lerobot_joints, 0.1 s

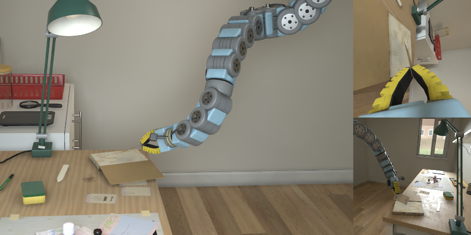R joints 14 27 -31 -14 -75 -26 59, 707 66 75, 60 -68 -42, 28 -31 91, 0. Torso joints 380. Base. Camera 906 1863 741, -16 -94 -30, -99 15 5
{"j1.pos": 13.8, "j2.pos": 26.9, "j3.pos": -31.4, "j4.pos": -13.6, "j5.pos": -75.4, "j6.pos": -26.4, "j7.pos": 59.4, "grip.pos": 0, "t1.pos": 380.1, "forward.pos": 0.0, "left.pos": 0.0, "turn_left.pos": 0.0}

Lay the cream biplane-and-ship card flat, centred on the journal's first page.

{"j1.pos": 14.8, "j2.pos": 27.8, "j3.pos": -32.2, "j4.pos": -14.6, "j5.pos": -75.9, "j6.pos": -24.9, "j7.pos": 60.5, "grip.pos": 0, "t1.pos": 380.2, "forward.pos": 0.0, "left.pos": 0.0, "turn_left.pos": 0.0}
